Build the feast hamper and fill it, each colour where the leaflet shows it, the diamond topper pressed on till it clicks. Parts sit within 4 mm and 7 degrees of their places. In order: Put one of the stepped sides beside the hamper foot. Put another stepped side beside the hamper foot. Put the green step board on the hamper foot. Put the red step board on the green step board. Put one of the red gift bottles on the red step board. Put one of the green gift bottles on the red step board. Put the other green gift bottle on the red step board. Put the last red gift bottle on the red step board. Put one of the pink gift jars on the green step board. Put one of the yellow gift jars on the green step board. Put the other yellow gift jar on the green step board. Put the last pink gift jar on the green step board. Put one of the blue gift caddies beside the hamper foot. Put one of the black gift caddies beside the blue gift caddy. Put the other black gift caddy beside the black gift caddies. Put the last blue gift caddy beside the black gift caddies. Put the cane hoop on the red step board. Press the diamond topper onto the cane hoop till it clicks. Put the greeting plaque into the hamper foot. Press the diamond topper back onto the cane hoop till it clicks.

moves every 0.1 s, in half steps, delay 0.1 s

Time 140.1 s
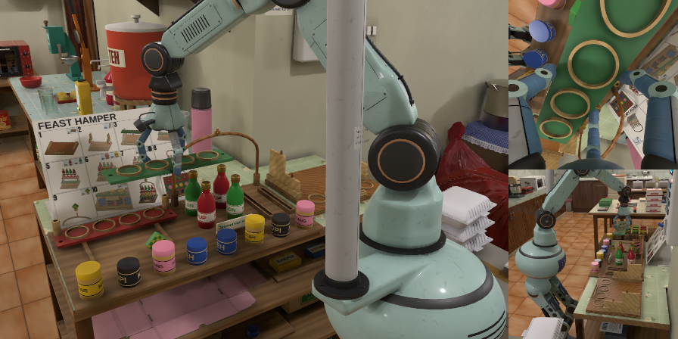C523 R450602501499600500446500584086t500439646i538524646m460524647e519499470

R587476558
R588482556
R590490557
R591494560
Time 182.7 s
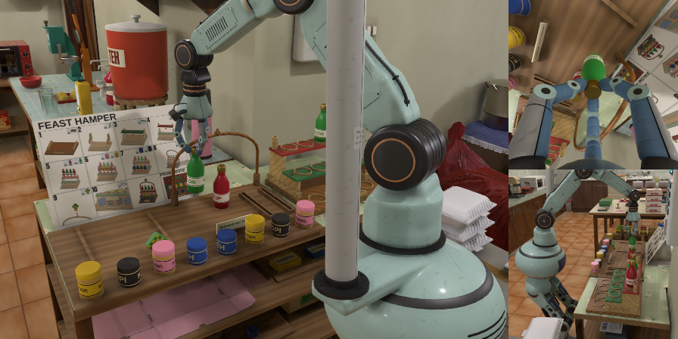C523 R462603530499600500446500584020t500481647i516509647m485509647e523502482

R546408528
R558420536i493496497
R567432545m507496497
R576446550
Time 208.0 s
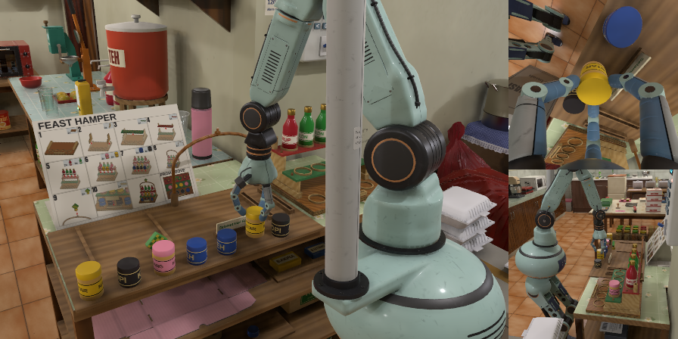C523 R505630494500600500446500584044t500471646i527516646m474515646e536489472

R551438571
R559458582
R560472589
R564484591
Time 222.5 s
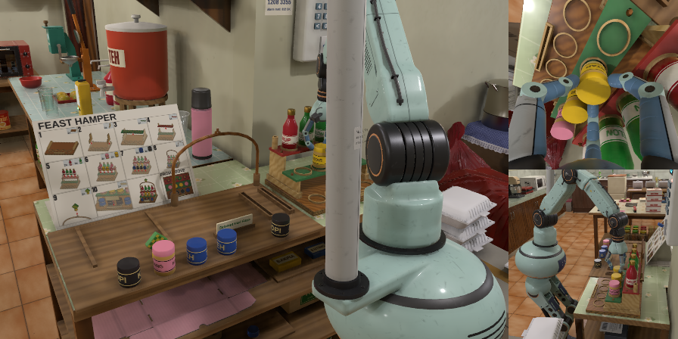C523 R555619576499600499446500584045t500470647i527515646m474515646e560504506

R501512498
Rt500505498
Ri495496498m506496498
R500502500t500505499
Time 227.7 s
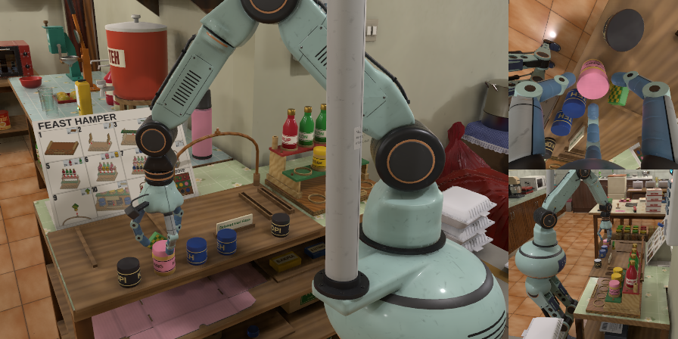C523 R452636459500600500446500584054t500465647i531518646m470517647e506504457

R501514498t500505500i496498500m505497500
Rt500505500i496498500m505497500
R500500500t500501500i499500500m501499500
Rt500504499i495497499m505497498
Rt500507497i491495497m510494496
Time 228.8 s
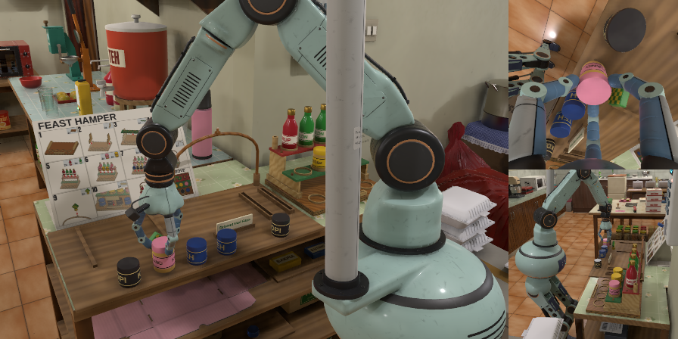C523 R452635459500600500446500584044t500470647i527516646m475515647e507504457

R536426543
R550438561
R558456572
R564470577
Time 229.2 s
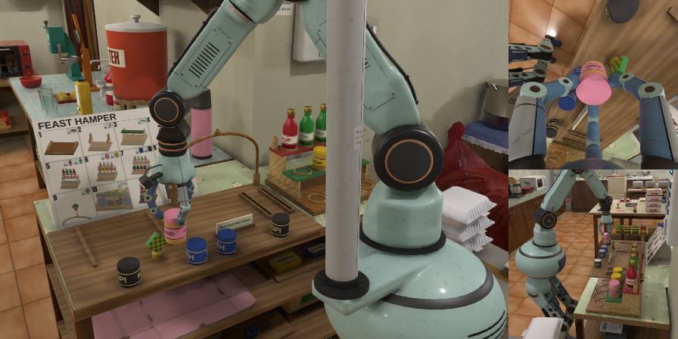C523 R460620468499600500446500584044t500470647i527516646m475515647e520494460

R566482578
R566490581
R566494581
R565494583
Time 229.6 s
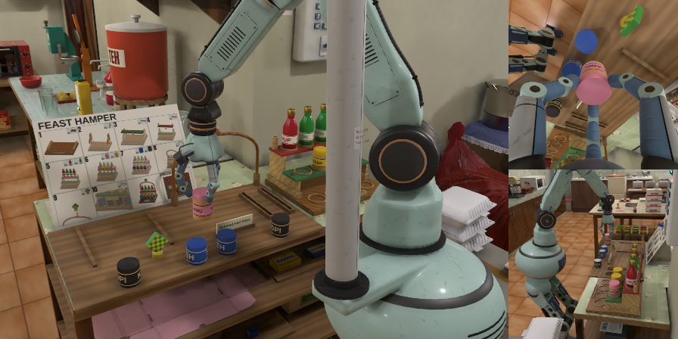C523 R474615485499600499446500584044t500470647i527516646m475515646e531489465

R567494584
R565494583
R566496581
R568496582
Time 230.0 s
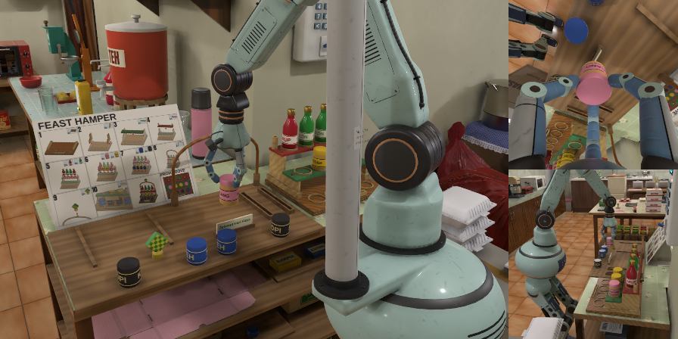C523 R489614503499600499446500584044t500470647i527516646m475515646e538488470

R568496582
R567494584
R565496583504500497500
R567496584
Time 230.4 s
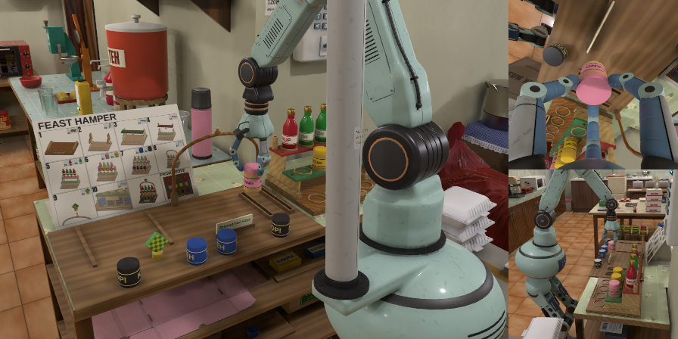C523 R503613520499600499446500584044t500470647i527516646m475515646e544488475

R566496581
R566494581
R566494581
R566496581
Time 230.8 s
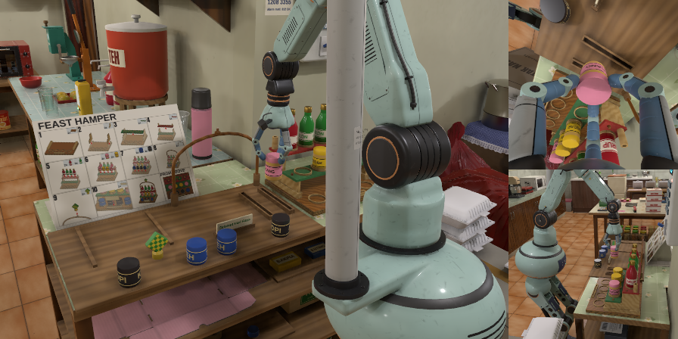C523 R518612538499600500446500584044t500470647i527516646m475515646e548489482

R568496582i490493496
R567498584
R564504577
R555512568
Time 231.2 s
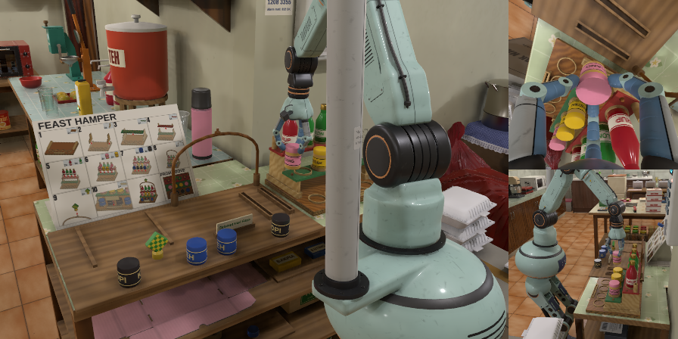C523 R533611556499600500446500584044t500470647i527515646m475515646e552494491

R539520547
R519524523
R507516508
R501506503
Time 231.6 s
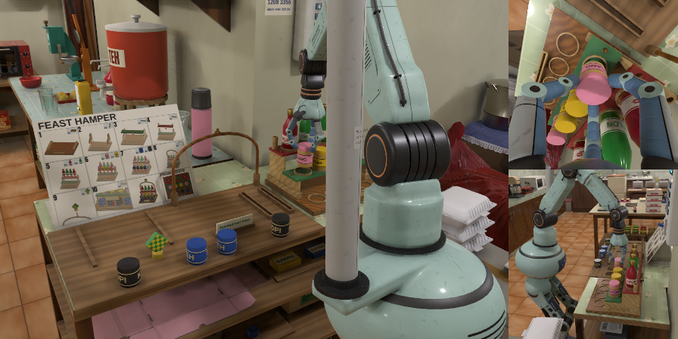C523 R542615566500600500446500584044t500470647i527515646m475515646e555499499

hold
hold
R495508497t500508497m510494496
R492518498t500507498i492494497m508495497
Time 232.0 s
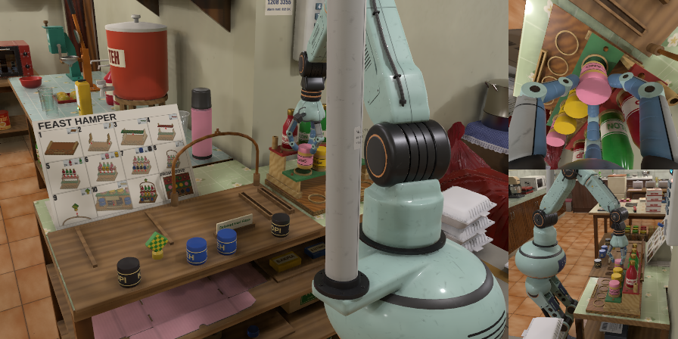C523 R542616567500600500446499584044t500470647i527515646m475515646e554499499

R494520499t500506498i493495497m507496498
R498518499m506496498
R500514500t500505498i494496497
R500510500i494496498
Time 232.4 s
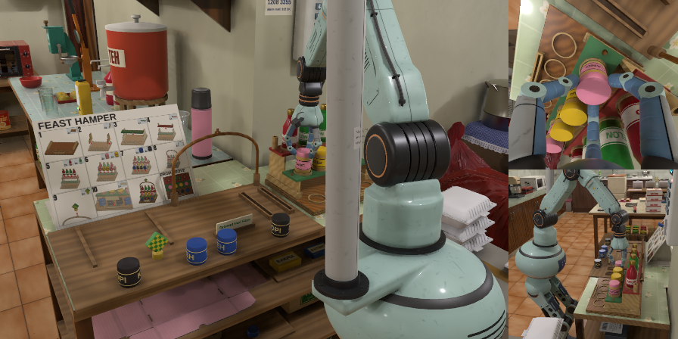C523 R541620566500600500446500584045t500469647i527515646m475515647e554501501

Rm505497498
Rt500505499i495496499
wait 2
Rt500502499i497498499m503498499
R500500500t500500499i499500500m500499500
Rt500498500i502501500m498501500
R500498500t500496500i504502500m496502500
R500484500t500491500i508505500m491506500
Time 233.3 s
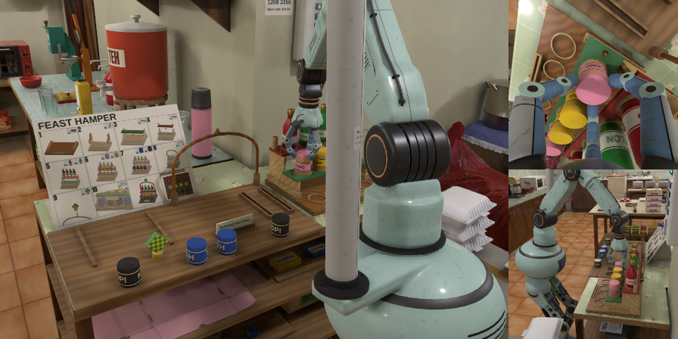C523 R541621566500600500446499584048t500468646i528516646m473515647e553501501

R499470497t500492500
R490462484i504503500
R477462466m498501500
R460480437
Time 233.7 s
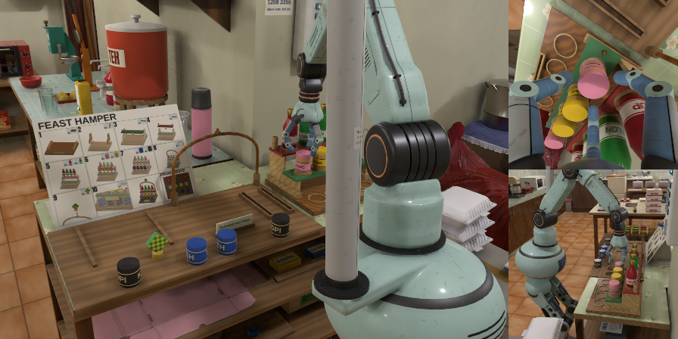C523 R540616565500600501446499584065t500459646i535520646m465520647e554498498

R446500416
R443512410
R441516409
R442518407
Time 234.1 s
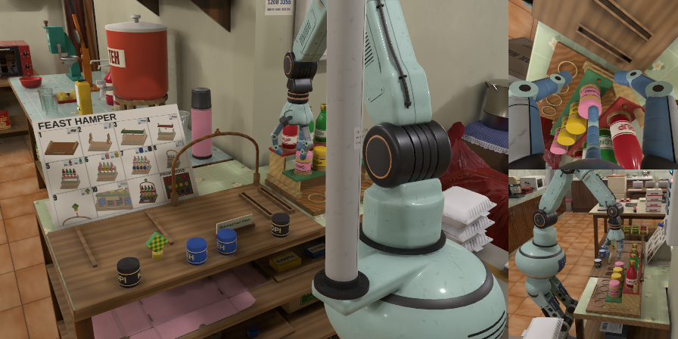C523 R530614549500600501446499584066t500459646i535521646m465521647e550492488

R440518406
R441518409
R440520406
R442520407497500501500
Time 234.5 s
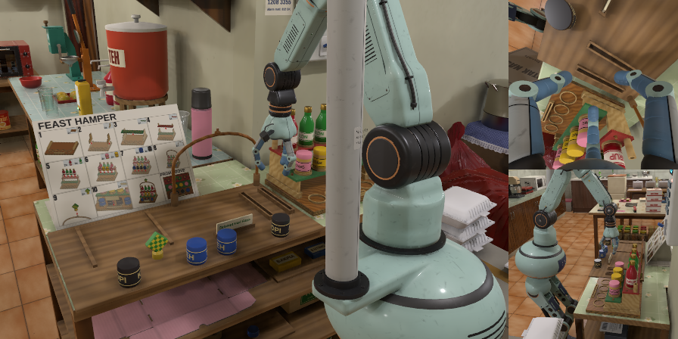C523 R516618528500600501446499584066t500459646i535521646m465521647e546489480

R442518407
R442518407
R440520406
R438520406
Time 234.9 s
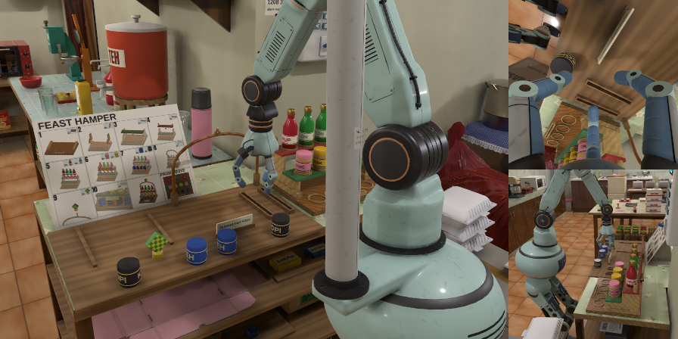C523 R504622508501600501446500584066t500459646i535521646m465521647e540488474

R440520406
R445526414
R450532423
R464534448
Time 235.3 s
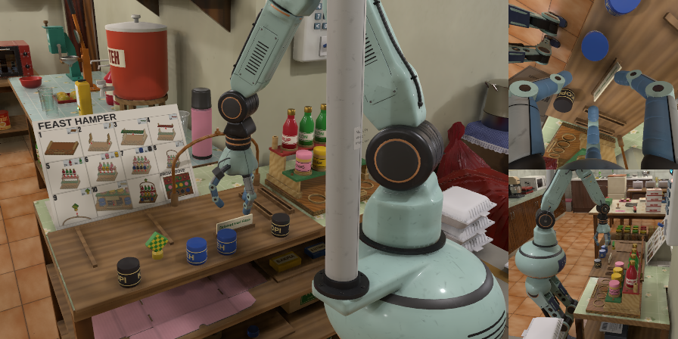C523 R491627489501600501446500584066t500459646i535521646m465521647e532490469

R481534472
R494520490
R498506499
hold
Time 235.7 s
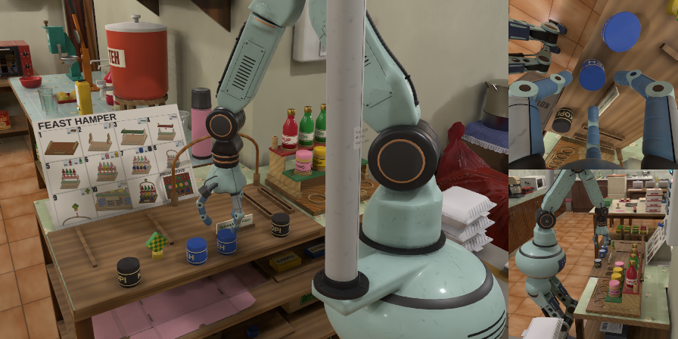C523 R486633481501600501446500584066t500459646i535521646m465521647e524494468

hold
R502512501499500502500t500504500i496498500m504497500
R504524502
R504532502t500504500i496498500m504497500
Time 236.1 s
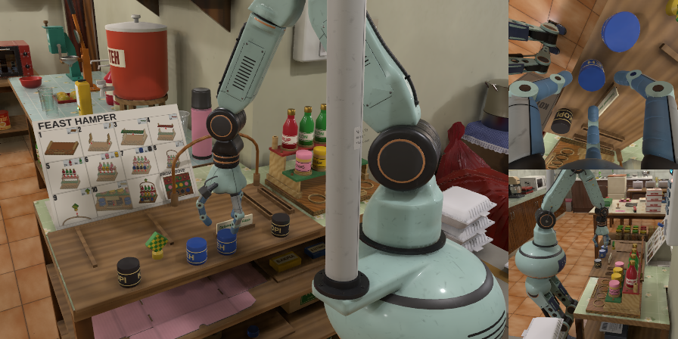C523 R486634481500600500446500584064t500460646i535520646m465520647e524494469

R502534501t500504500i496498500m505498500
R500532500t500504500i496498500m505498500
R500526500t500504500i496497500m505498500
R500514500t500504500i496497500m504497500
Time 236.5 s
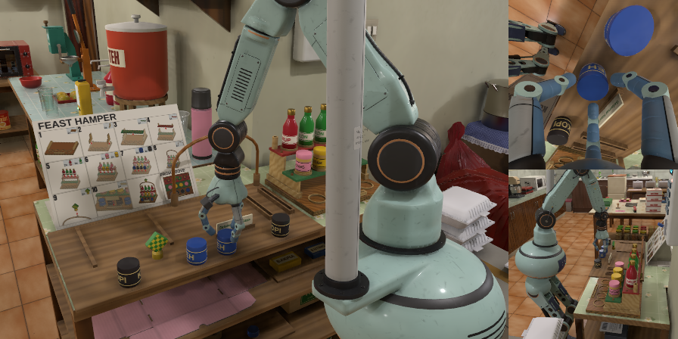C523 R486641481500600500446500584052t500465646i530518646m471517647e519499471

Rt500504500i496498500m504497500
Rt500504500i496498500m504497500
Rt500499500i496498500m500500499
Rt500502499i497498499m504497498
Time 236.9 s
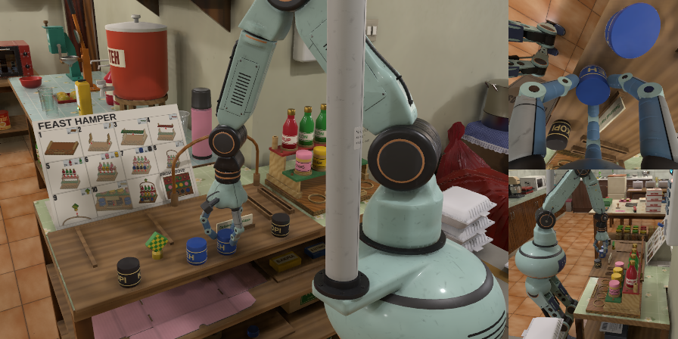C523 R486643481500600500446500584045t500469647i526515647m474515647e518500472

Rt500506498i493496497m509495496
R500498500t500510497i490494496m513493496
R500484500
R503466504m511493496
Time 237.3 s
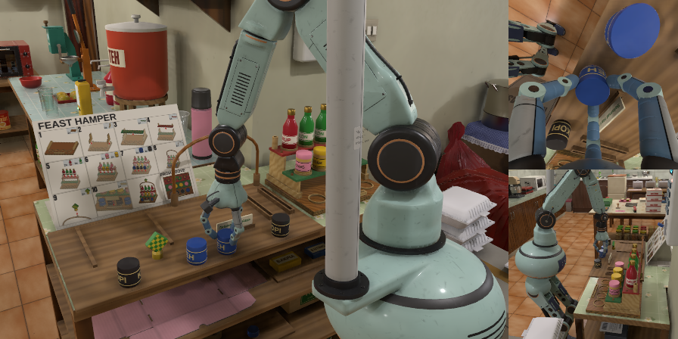C523 R486643481500600500446500584043t500469646i525514646m475515646e518500472

R517446515
R534434531
R556442549
R571462563
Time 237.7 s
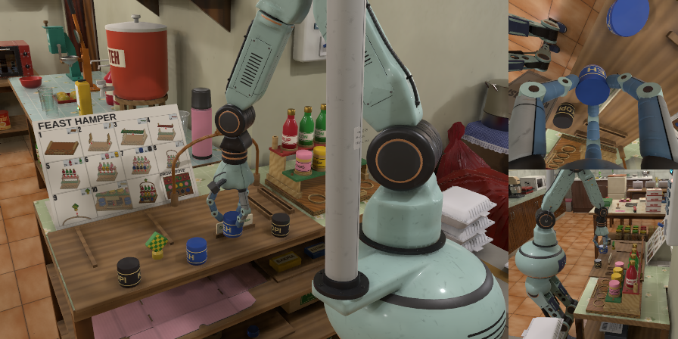C523 R491631486499600500446499584042t500469646i525514646m475514646e528493469

R578482571
R579494574
R580500572
R580502572
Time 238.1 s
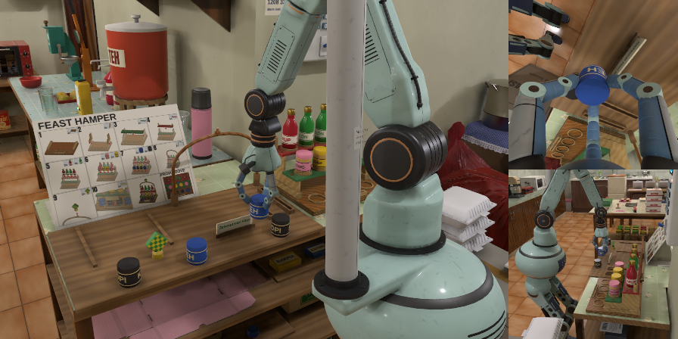C523 R508627501499600499446500584042t500469646i525514646m475514646e539488473

R582504573
R582504573
R582504573
R581502575
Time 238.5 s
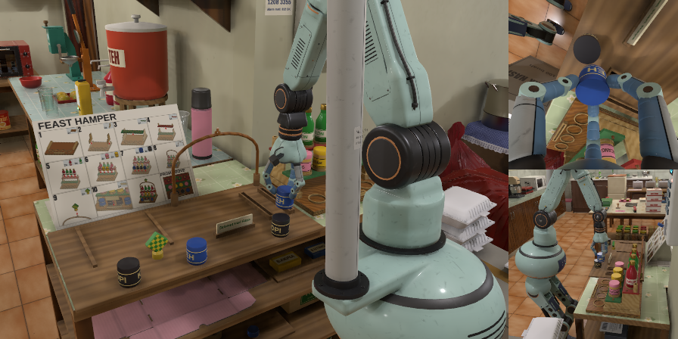C523 R526628516499600499446500584042t500469646i525514646m475514646e546489479

R582502573502500496500
R582504573
R580504572
R582504573
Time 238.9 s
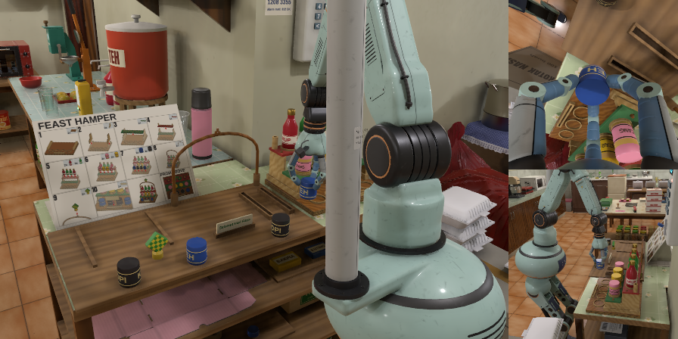C523 R543628531499600499446500584042t500469646i525514646m475514646e553491486

R582504573
R582504573
R582504573
R580504572m510492496
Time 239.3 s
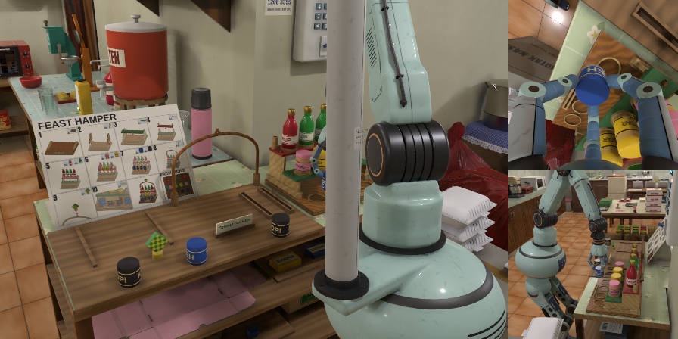C523 R561629547499600499446500584042t500469646i525514646m475514646e560495495

R580504572
R580504572
R582504573
R579504570
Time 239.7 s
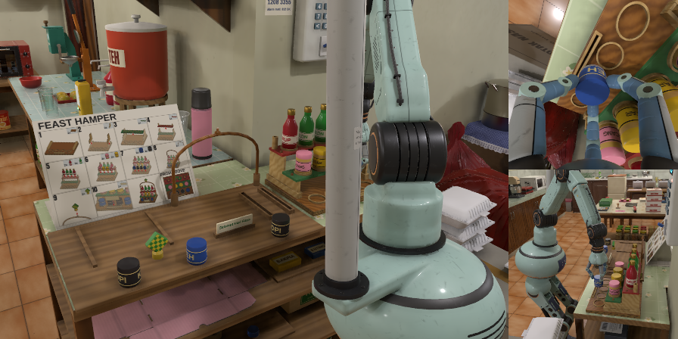C523 R579629563499600499446500584042t500469646i525514646m475514646e569501504

R574512567
R565522558
R544530541
R521530520
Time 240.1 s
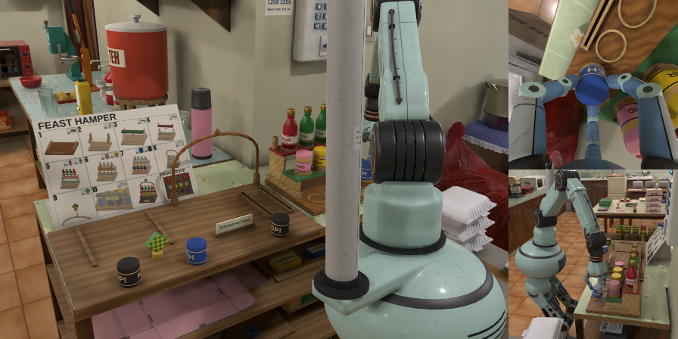C523 R594633576499600499446500584042t500469646i525514646m475514646e577511513

R506518505
hold
R500500500
R500500500501500498500
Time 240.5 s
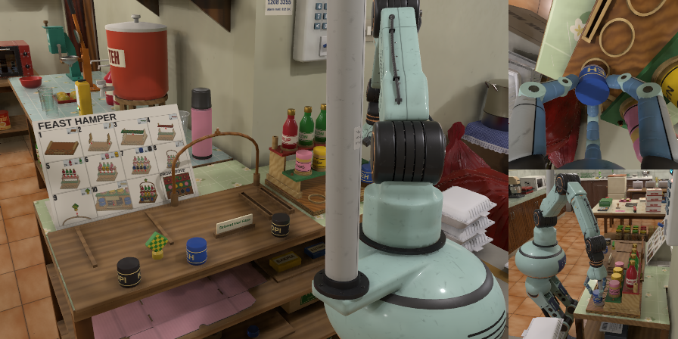C523 R595636577500600500446500584042t500469646i525514646m475514646e579515515

hold
hold
R495504502t500508498i492494497m509494497
R489510503t500506498i494495497m507495497
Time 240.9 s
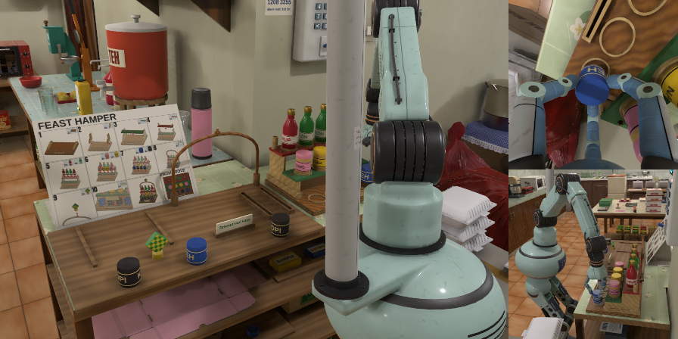C523 R595636578500600500446500584042t500469646i525514646m475514646e579514515

R491512504t500505499i495496498m506495498
R496514503i495497498m505496498
R500514500t500505499i496498499m504496499
R500514500t500505499m504497499
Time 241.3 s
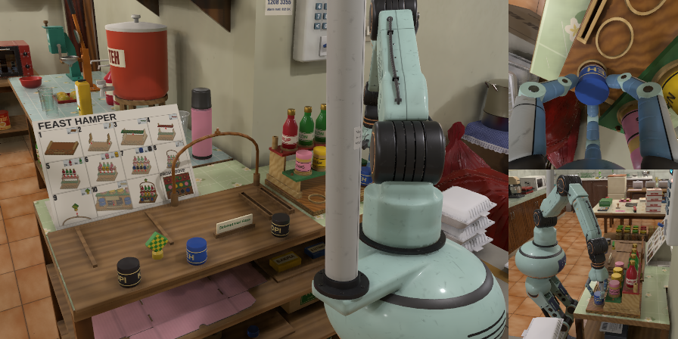C523 R594639578500600500446500584043t500468647i525514646m475514646e578516517

R498514499t500504499i497498499
R498510499
R500506500m504497499
Ri498498499
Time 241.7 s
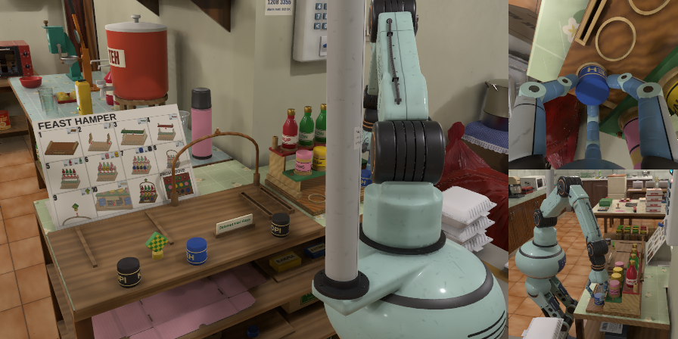C523 R594641578500600500446500584044t500469647i525514646m474514647e579518518

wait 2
Rt500502499i499499499m502498499
R500500500t500499500i499500500m499500500
Rt500498500i502501500m498501500
R500498500t500496500i504502500m496502500
R501486498t500490500i509505500m490506500
R497470496t500492500
R484460483t500495500m494504500
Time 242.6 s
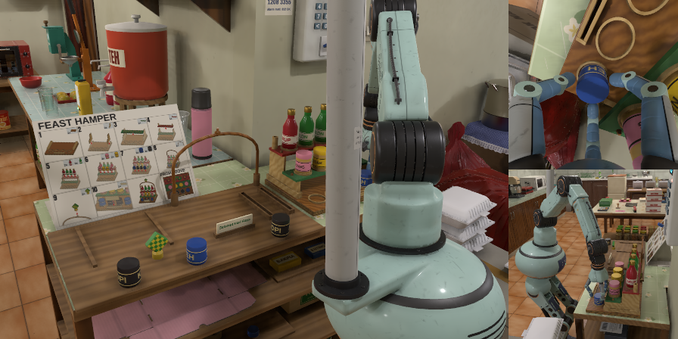C523 R594639578500600500446500584058t500461647i531518646m468518647e578517517

R467456468t500499500i503502500
R447468446
R429482428
R421492422
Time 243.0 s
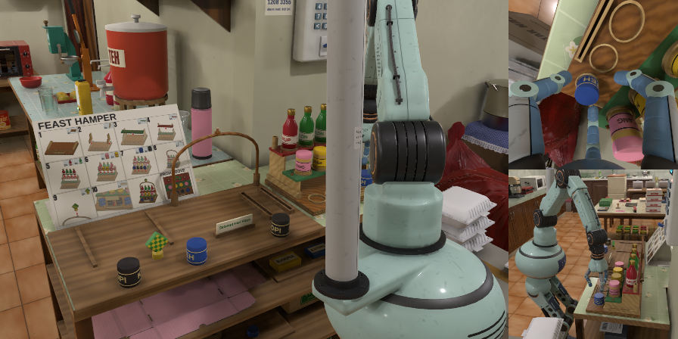C523 R585632569501600501446500584066t500459647i535520646m464520647e574508510

R422494420
R422494420499500502500
R422496420
R420496419
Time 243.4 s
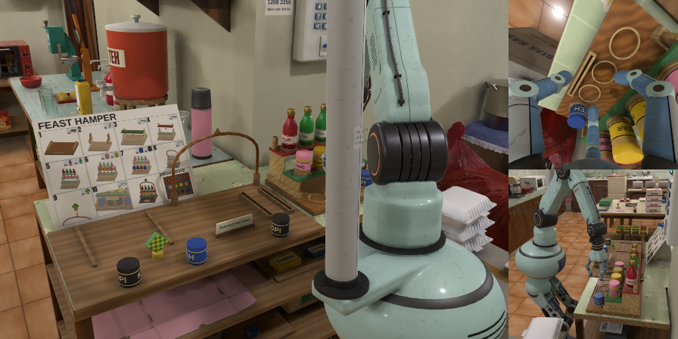C523 R568630552501600501446499584066t500459647i536520646m464520647e565499501

R422496420
R422496420
R421496422
R421496422
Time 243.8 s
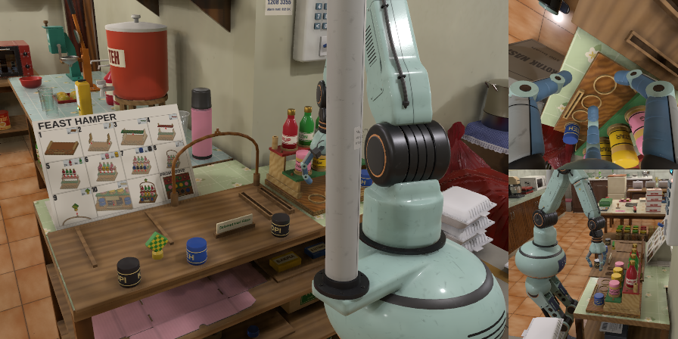C523 R550630534501600501446500584066t500459647i536520646m464520647e557493491

R422496420
R422496420
R422496420
R423502422
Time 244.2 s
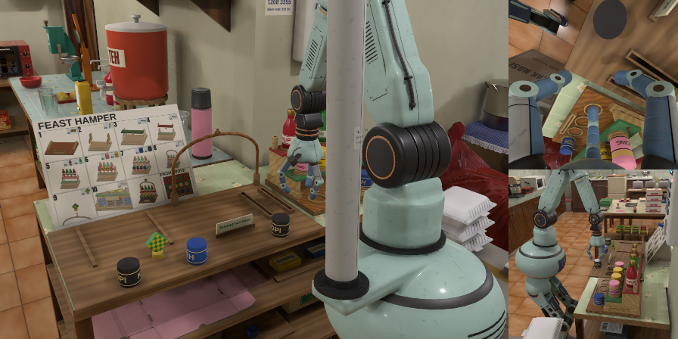C523 R534629517501600501446500584066t500459647i536520646m464520647e550489481

R428512430
R452522453
R474526476
R489518490
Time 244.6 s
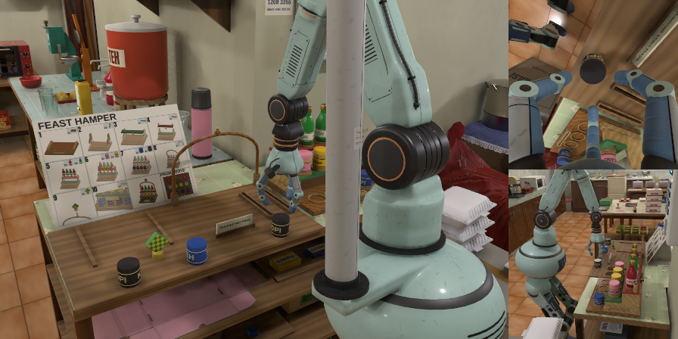C523 R521632504501600501446500584066t500459647i536520646m464520647e543489477

hold
R498502499499500502500
hold
hold
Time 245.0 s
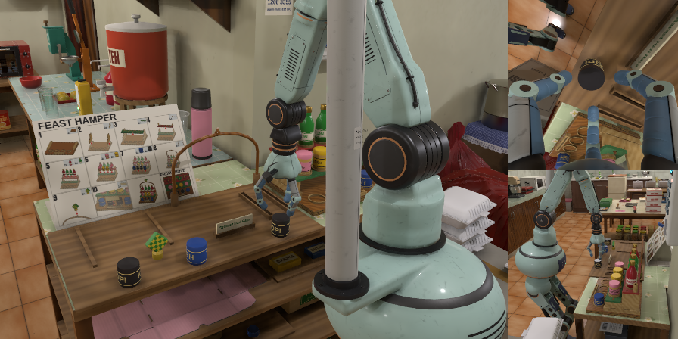C523 R520633503500600500446500584066t500459647i536520646m464520647e541490478

R504512502t500505500i496498501m505497500
R506524501
R504532500t500505500i496498500
R503534499t500505500i495497500m505497500
